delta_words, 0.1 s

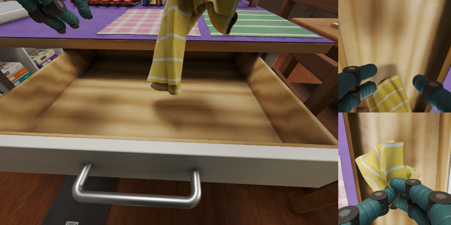R 37 -22 237, -1 100 -1, -5 -1 -100, 0, tips 0 -5 146, 12 3 147, -12 5 147. L -138 42 244, 29 96 -2, 4 1 100, 42, tips 0 30 146, 12 -29 147, -12 -29 147. Base. Head 3 46. Camera 891, 0 72 70, 100 0 0

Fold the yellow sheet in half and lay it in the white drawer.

R up 25 away 1 tipaway 0t500529481i500477487m500477488 L left 3 up 8 away 1 tipright 6 close 1t500500500i500501500m500501500 B500500500
